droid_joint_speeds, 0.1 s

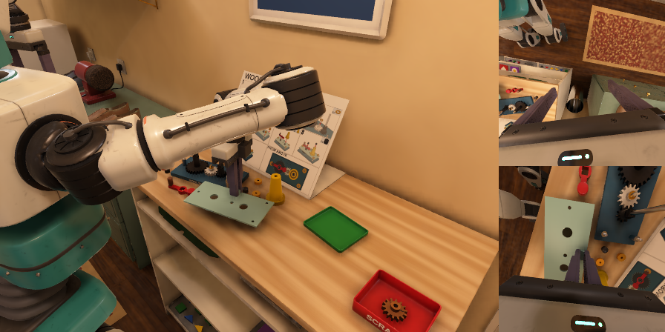R joints 106 48 -121 108 -85 68 -32, 439 -237 896, 1 0 -100, 100 -2 1, 9. L joints -12 118 30 110 121 -94 32, 363 369 1133, 0 0 -100, 0 100 0, 128. Torso joints 387. Base. Camera -193 -625 1454, 74 40 -54, 46 -89 -3

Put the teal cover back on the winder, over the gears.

[0.37, -0.32, 0.17, -0.28, 0.51, 0.33, -0.08, 1.00, 0.00, 0.00, 0.00, 0.00, 0.00, 0.00, 0.00, 0.00, 0.001, 0.000, 0.000, 0.00]
